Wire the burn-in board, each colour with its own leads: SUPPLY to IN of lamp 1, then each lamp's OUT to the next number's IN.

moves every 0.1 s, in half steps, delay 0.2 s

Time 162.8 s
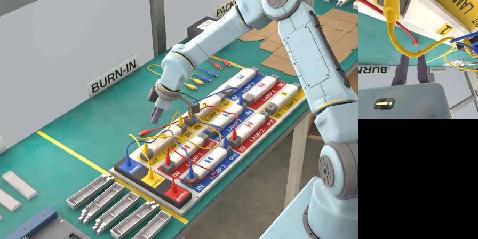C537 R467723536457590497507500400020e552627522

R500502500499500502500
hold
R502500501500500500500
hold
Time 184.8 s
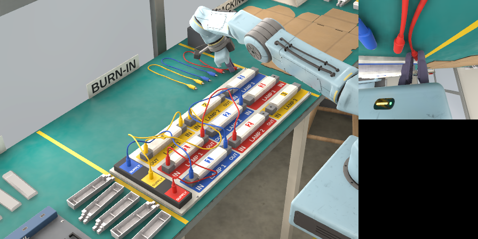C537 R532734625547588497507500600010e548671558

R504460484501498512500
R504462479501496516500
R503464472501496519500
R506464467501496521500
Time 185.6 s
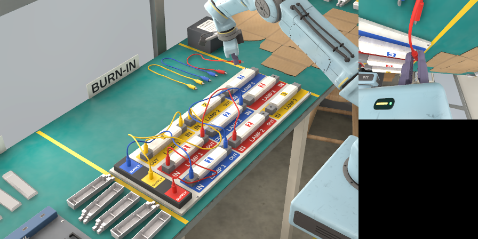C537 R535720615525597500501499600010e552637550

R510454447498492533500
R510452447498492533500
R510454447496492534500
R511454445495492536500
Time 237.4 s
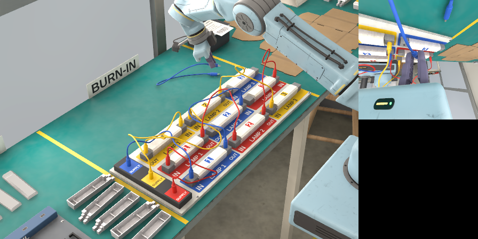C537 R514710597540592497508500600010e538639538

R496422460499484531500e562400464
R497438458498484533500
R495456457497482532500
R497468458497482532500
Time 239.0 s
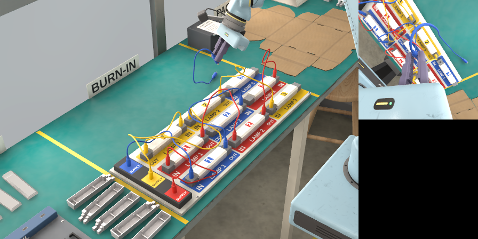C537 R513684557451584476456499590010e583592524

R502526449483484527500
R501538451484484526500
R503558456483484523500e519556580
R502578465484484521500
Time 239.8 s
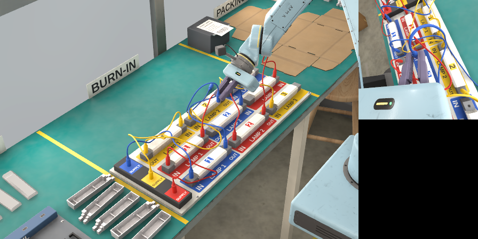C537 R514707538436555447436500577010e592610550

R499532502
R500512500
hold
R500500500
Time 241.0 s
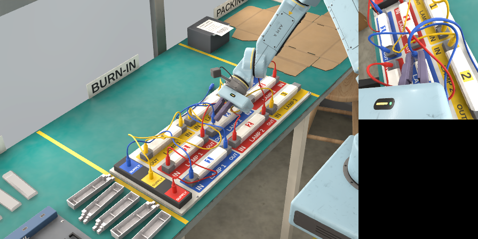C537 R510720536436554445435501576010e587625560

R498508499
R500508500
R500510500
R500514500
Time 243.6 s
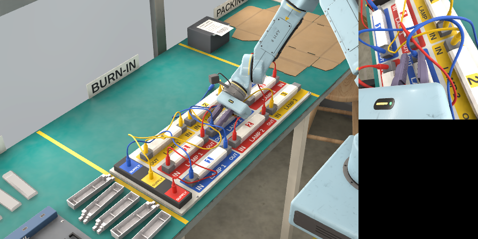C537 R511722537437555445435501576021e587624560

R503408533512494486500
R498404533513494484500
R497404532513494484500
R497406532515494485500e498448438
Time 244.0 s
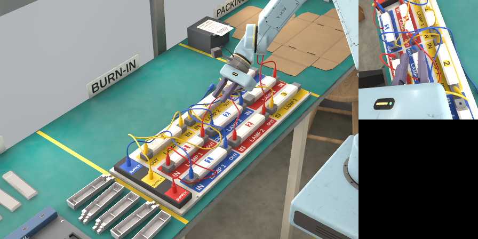C537 R513703546443564448433500574021e586606544

R497420539518492482500e496466453
R497436548520490479500
R496468550523490478500
R495492556525490477500
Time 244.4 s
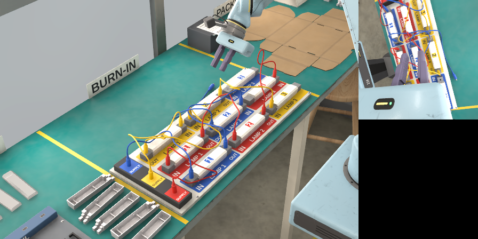C537 R512685553453575453429500571021e585598534

R495506556526490475500
R495510556526490475500
R495512556527490478500
R498516555527490478500
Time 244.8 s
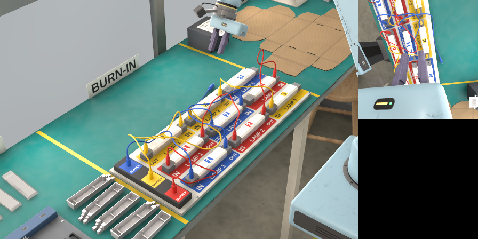C537 R512681565471589466424500565021e578599532

R498530555527490478500
R496552554528490481500
R496578547524492483500
R497592539521492486500
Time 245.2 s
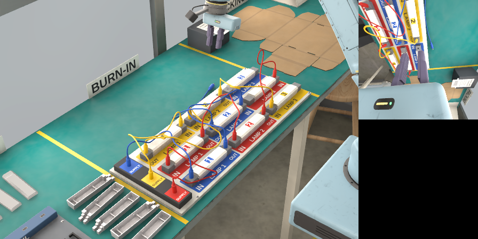C537 R511686579490599486419500558021e567605533

R497602537518494487500
R498602535517494489500
R498602533519494490500
R499600531518494491500e458556519
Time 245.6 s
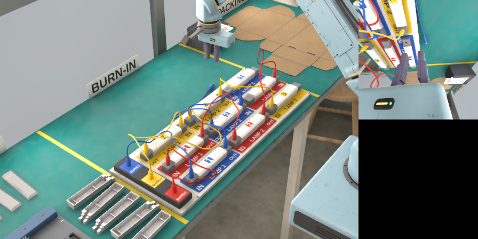C537 R510703587500600500416500554021e559613536

R499582524514496491500e467550516
R499560520510498494500
R497534510506498497500
hold
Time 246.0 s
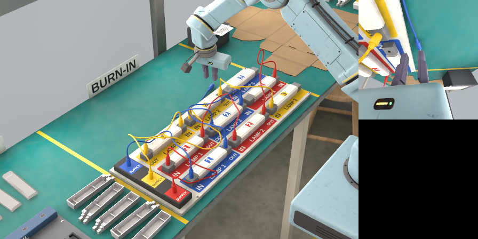C537 R510724594507599512414500551021e550625540

hold
hold
hold
R504508505500498500500
R506516510500496500500
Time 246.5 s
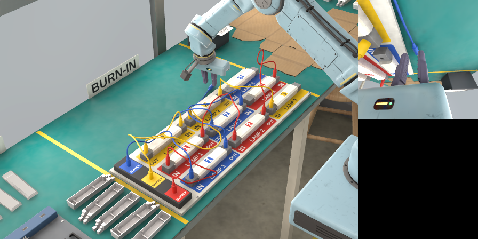C537 R509728595509598515413500550021e548628541

R506518510500496500500
R505514507502496501500
R503510504
R502508501
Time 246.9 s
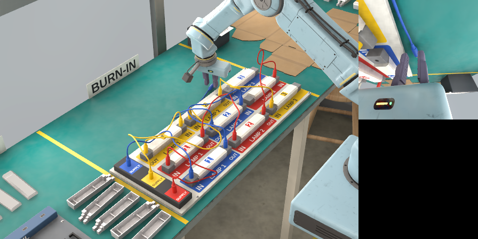C537 R510731597508598515412500548021e548630542

R500504500
R500502500
R494502503
R488504505
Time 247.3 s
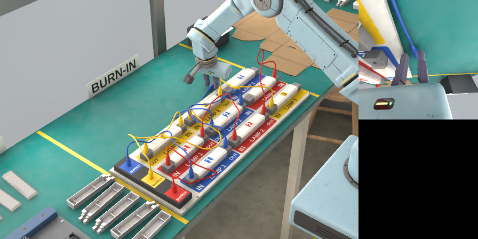C537 R511732597508598516412499547021e548630543

R489510499
R492514494
hold
hold
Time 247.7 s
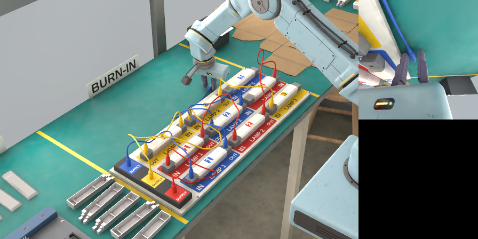C537 R509734597508598516412500547021e547632543

R500500500
R500500500500500500480
hold
hold
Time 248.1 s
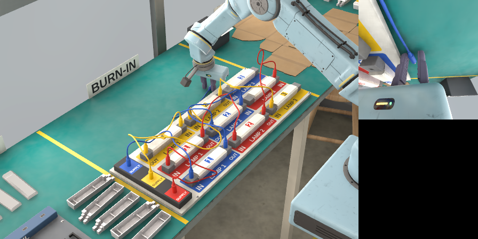C537 R508734597508598516412500547021e546633543

hold
hold
hold
hold
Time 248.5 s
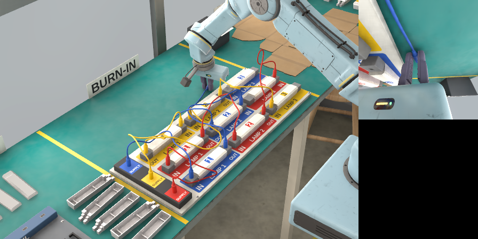C537 R508734597508598516412500547011e546633543

hold
R497498501500502500500
R496494503
R495496502498504499500
R496500503
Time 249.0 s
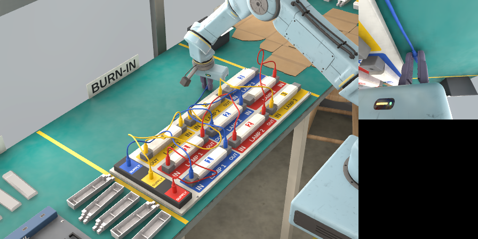C537 R508734597508598516412500548010e546633543

R497506501500502500500
R498506499
R498504499
R499502502503500499510
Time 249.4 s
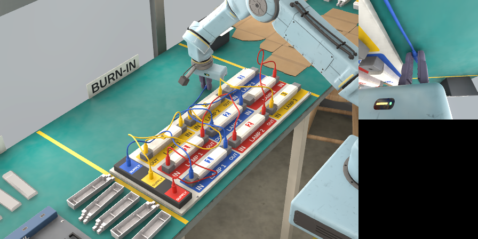C537 R507734597509598515413500549010e546634543

R499500502513500493506
R500498504524500485500
R498498504530500482500
R501500503530500482500
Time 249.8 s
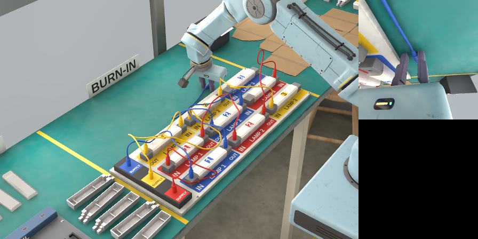C537 R507734598514596524413500550017e541634538

R503502504532500483500
R503504504529500484500
R504506502517500489500
R502506501506502497483
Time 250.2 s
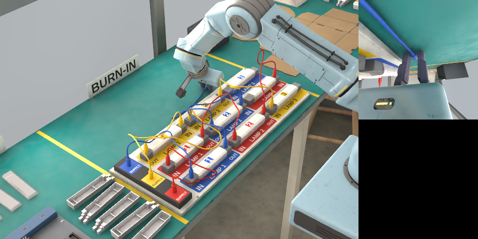C537 R507734599526586545413500549017e530638526

hold
hold
hold
hold
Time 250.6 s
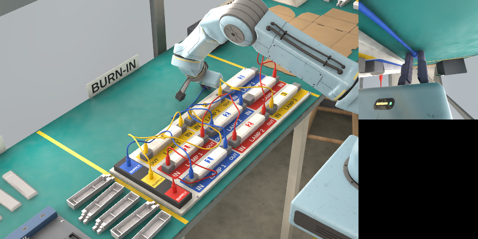C537 R507734599527584547413500550011e528639524

hold
hold
hold
R503478499495500502500
R506452497490502506500
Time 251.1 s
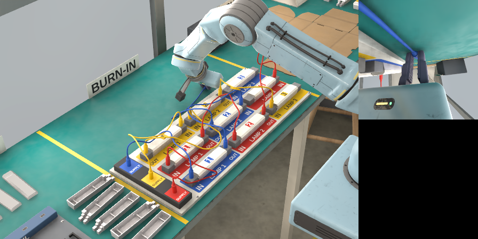C537 R507734599527584547413500550010e528639524

R513446493482506513500
R515462492473506517500
R517476493470506518500
R516484490469508520500
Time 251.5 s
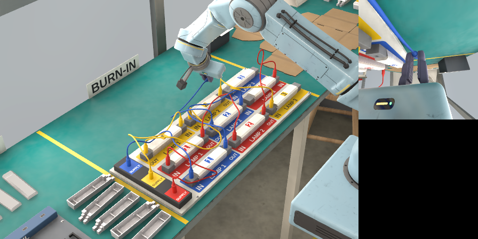C537 R509725598523590538415500552010e534631526

R515490490469508520500
R516490490471508521500
R516488490471508521500
R515488492471508521500e564492545
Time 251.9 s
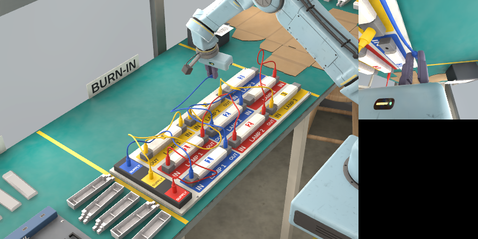C537 R513722596511598516418500557010e547624536

R514488491473508522500
R515486492473506522500
R516486490473506522500
R515488492473508522500
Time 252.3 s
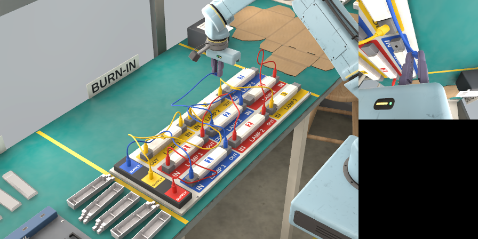C537 R516719593495600494422500562010e560622546

R515486492475508523500
R515486492474508525500
R515486492474508525500
R513488493475506523500
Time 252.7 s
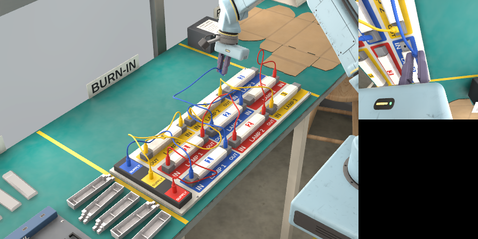C537 R520716592478594475425500566010e572622553

R513490493476506524500
R514494494475508525500
R517500493475508525500
R516508495478508525500
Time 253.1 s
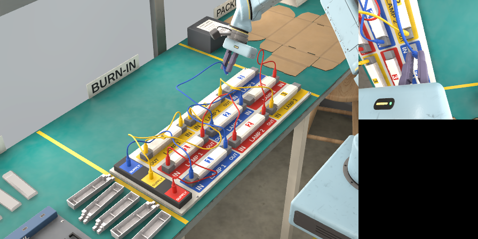C537 R523714590457580458430500571010e587626561

R516516495477508526500
R516522495477508526500e558552535
R512520495482506522500e549548528
R509514496487504516500
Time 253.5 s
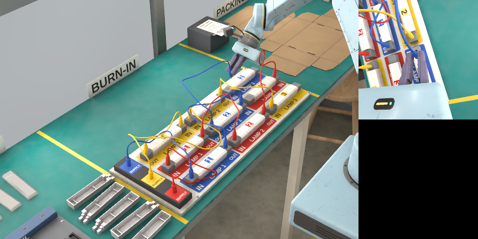C537 R527717589441562448434500575010e599634568

R505508498494502508500
R502504501496500503500
hold
hold
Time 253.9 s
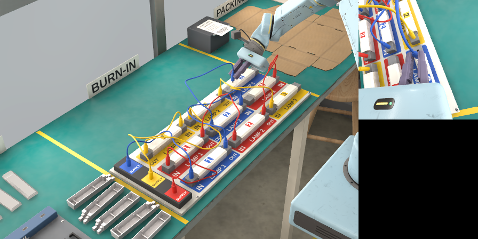C537 R528719588436554446435500576010e604639571

hold
hold
R491504491
R482508484501500498500
R482508484
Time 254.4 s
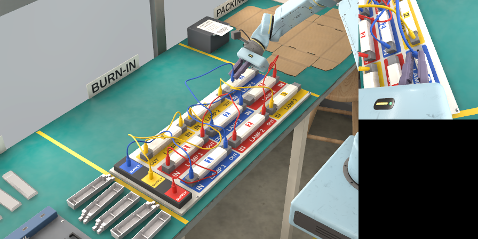C537 R527719587436554445435500576010e603640571

R486508488
R490508493
R496508495498500499500
R500506500
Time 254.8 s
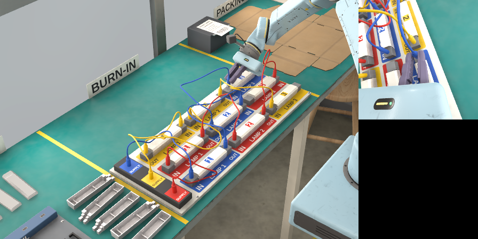C537 R524721585436554446435500576010e601640571

R502508501
R500512500
R500514500
R501520498
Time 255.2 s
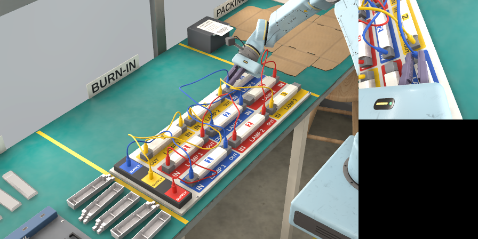C537 R524723585436554446436501576010e600641571

R501524498
R501524498
R501520498
hold
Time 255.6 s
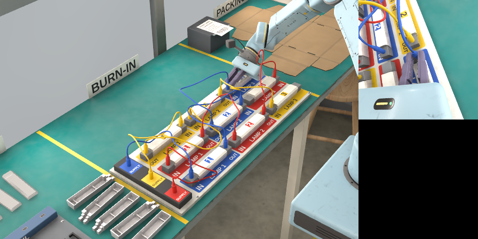C537 R524725585436553445436501576010e600643572

hold
R501508498
R501500498502500496510
hold
hold
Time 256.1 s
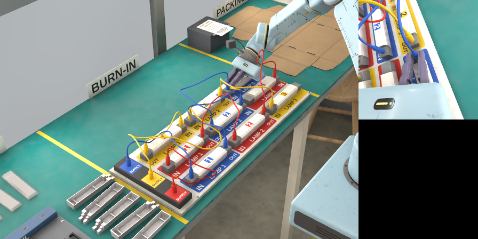C537 R524725584435553445436501576010e600643572

hold
hold
hold
R514478516
R524454533502500501500
